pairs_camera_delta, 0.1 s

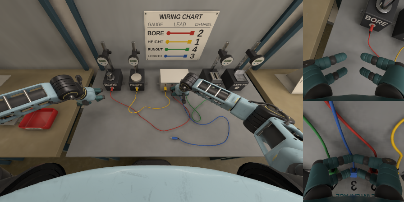R 183 -55 746, -1 18 98, -100 3 -1, 0, tips 19 -5 108, 19 5 107, -19 13 108, -19 -12 108. L -311 -12 592, -7 15 99, 95 -30 12, 26, tips 19 21 109, 19 -21 109, -19 -21 109, -19 21 109. Base. Head 0 57. Camera 619, 0 -54 -84

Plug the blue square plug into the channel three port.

R: position x=+0 y=+1 z=+0 rotation rx=+0.1 ry=+0.0 rz=+0.0 grip=+10 thumb thumb_x=+0 thumb_y=-12 thumb_z=+1 index index_x=+0 index_y=+12 index_z=+2 middle middle_x=+0 middle_y=+4 middle_z=+1 ring ring_x=+0 ring_y=-5 ring_z=+1 | L: position x=+0 y=+0 z=+0 index index_x=+0 index_y=+0 index_z=+0 middle middle_x=+0 middle_y=-1 middle_z=+0 ring ring_x=+0 ring_y=+0 ring_z=+0 | base forward=+0 left=+0 turn_left=+0.0 | head pan=-0.1 tilt=-0.1
